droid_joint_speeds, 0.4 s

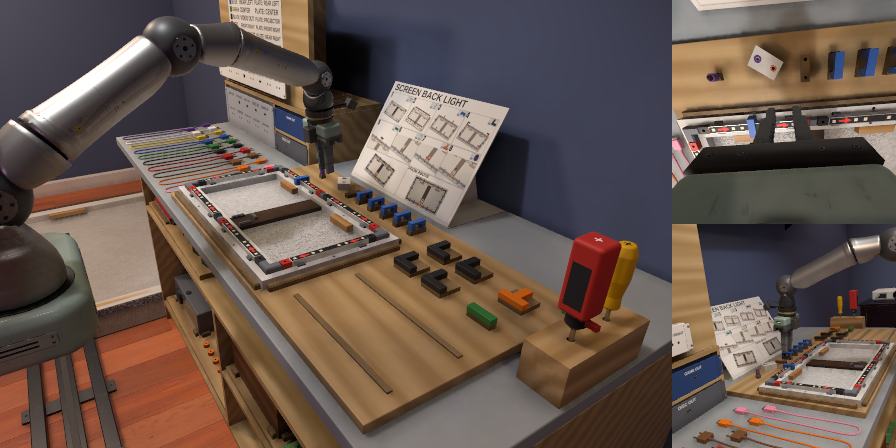R joints -14 55 0 56 -1 63 14, 727 166 98, 12 0 -99, 0 -100 0, 24. Torso joints 453. Camera 133 -839 502, 47 76 -44, 85 -53 0

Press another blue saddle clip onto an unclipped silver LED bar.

[0.30, 0.38, 0.02, -0.69, 0.02, 0.32, -0.32, 0.75, 0.000]
